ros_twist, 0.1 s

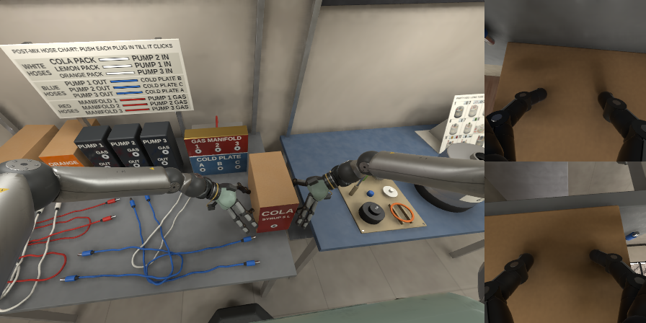R 502 -242 77, 1 78 -63, -100 1 0, 67, tips 0 -48 144, 23 102 129, 0 37 145, -23 102 129. L 510 -85 80, 0 -78 -63, 100 0 0, 62, tips 0 50 145, 23 -103 129, 0 -30 146, -23 -103 129. Base. Camera 138 -11 739, 66 -9 -75, -13 -99 0

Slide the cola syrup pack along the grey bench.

right_twist: {linear: {x: -0.122, y: -0.001, z: -0.002}, angular: {x: 0.00, y: 0.00, z: 0.00}}
right_gripper: {position: 0.080}
right_thumb: {thumb_x: 0.000, thumb_y: 0.000, thumb_z: 0.000}
right_index: {index_x: 0.000, index_y: 0.000, index_z: 0.000}
right_middle: {middle_x: 0.000, middle_y: 0.016, middle_z: 0.004}
right_ring: {ring_x: 0.000, ring_y: 0.000, ring_z: 0.000}
left_twist: {linear: {x: -0.110, y: 0.002, z: 0.000}, angular: {x: 0.04, y: -0.02, z: 0.00}}
left_gripper: {position: 0.075}
left_thumb: {thumb_x: 0.000, thumb_y: 0.000, thumb_z: 0.000}
left_index: {index_x: 0.000, index_y: 0.000, index_z: 0.000}
left_middle: {middle_x: 0.000, middle_y: -0.031, middle_z: -0.001}
left_ring: {ring_x: 0.000, ring_y: 0.000, ring_z: 0.000}
cmd_vel: {linear: {x: 0.000, y: 0.000}, angular: {z: 0.00}}
